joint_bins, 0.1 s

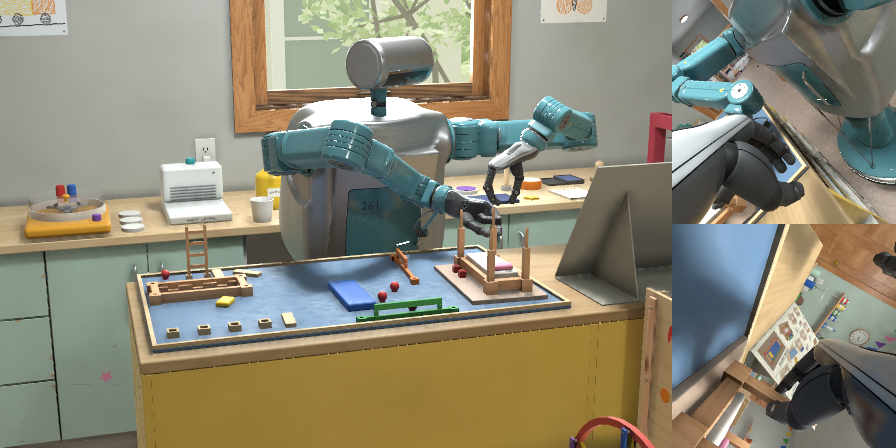R joints 118 -2 -115 123 9 -88 39, 495 92 91, 95 -14 -26, 15 99 2, 3, tips 15 34 124, 16 58 126, 6 45 63. L joints 103 77 -69 132 130 -79 -47, 338 223 121, 0 0 -100, 23 97 0, 22, tips 15 -28 124, 23 -65 125, 6 -65 125. Torso joints 175. Base. Camera 2159 -974 591, -89 38 -24, 39 92 -1

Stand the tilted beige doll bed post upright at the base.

128 128 128 128 128 128 128 14 129 128 128 128 128 128 128 128 128 128 128 128 128 128 128 128 59 128 128 128 128 128 128 128 128 128 128 128 128 128
